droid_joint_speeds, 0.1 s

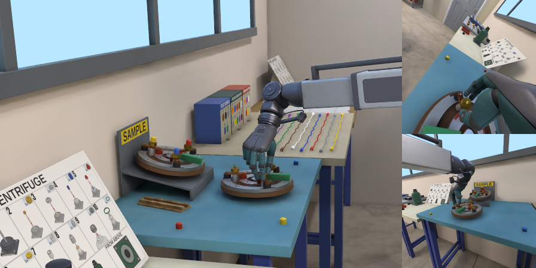R joints 23 83 132 36 -86 -98, 634 -130 924, 1 -2 -100, 33 94 -1, 28, tips 15 26 122, 24 69 123, 7 69 123, -9 31 79, -18 32 71. Torso joints 700. Base. Camera 369 1379 1369, 28 -94 -21, -96 -27 -4

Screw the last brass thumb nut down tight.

[-0.18, 0.03, 0.187, -0.42, -1.00, -1.39, 0.70, 0.000, 0.000, 0.000, 0.000, 0.000, 0.000, 0.000, 0.000, 0.000, 0.000, 0.000, 0.000, 0.000, 0.000, 0.000, 0.000, 0.000, 0.000, 0.00]
